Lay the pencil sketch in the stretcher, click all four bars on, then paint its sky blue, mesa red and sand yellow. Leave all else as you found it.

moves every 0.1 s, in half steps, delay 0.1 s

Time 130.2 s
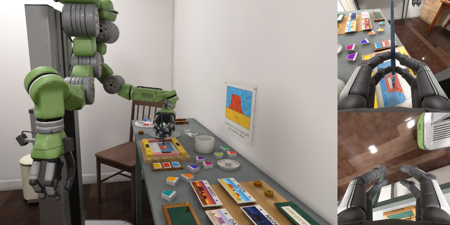C511 R430579393500600500516500599029t518477647i518522646m482523647r482477647e422527469 L493579523487550414401500515003t519508646i518489646m482490646r482509646e427533590

L506500455
L506500462
L504500472
L509500488
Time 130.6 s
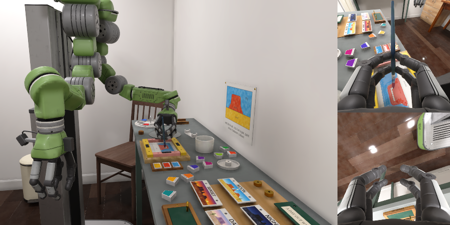C511 R430579394500600500516500599029t518477647i518522646m482523647r482477647e422527469 L495579515487550415401500515003t519508646i518489646m482489646r482509646e430533588

L513500505
L506500519
L498500529
L492500540
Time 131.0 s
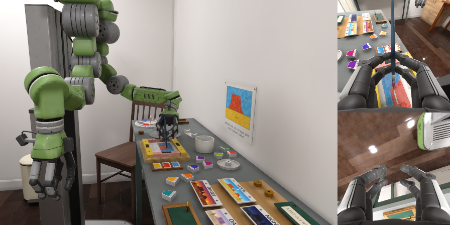C511 R430579393500600500516500599029t518477647i518522646m482523647r482477647e422527469 L497579515487550415401500515003t519508646i518489646m482489646r482509646e432533588

L489502547
L489502541
L491502529
L496500518
